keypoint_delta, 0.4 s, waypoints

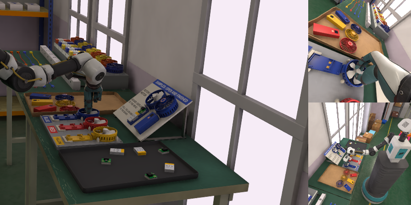R -227 594 1845, 1 100 1, -16 -1 99, 10, tips 14 32 124, 24 57 125, 6 58 124, -10 43 56, -22 42 51. Base. Camera 645, 3 28 96, 100 -9 0

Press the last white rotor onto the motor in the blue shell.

R501504499496499508499500488t502517495i499494498m500494498r500500500l500500500 B500500500
